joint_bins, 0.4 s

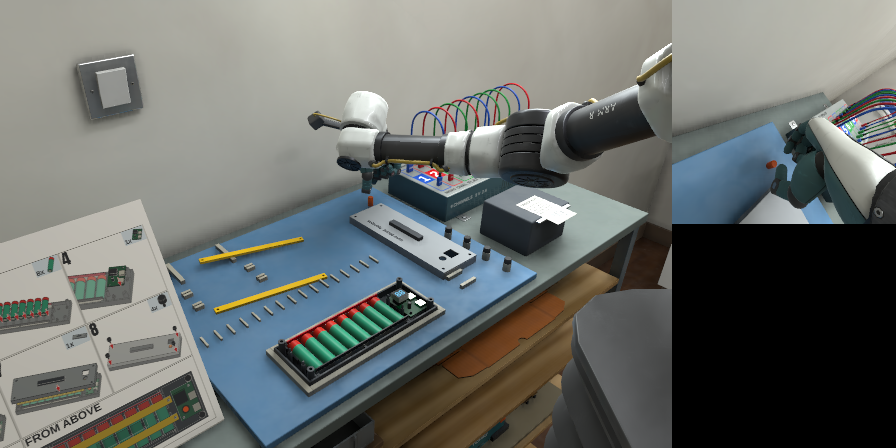R joints 15 52 56 13 -80 90, 309 -748 51, 0 0 -100, -34 -94 0, 8, tips 18 30 106, 18 64 108, 6 43 74, -10 40 66, -22 39 60. Torso joints 430. Base. Camera 356 305 595, 2 -86 -51, -100 -2 -1

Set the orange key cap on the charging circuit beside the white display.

137 119 108 117 142 126 18 128 129 128 129 126 128 128 128 128 128 128 128 128 128 128 128 128 128 128
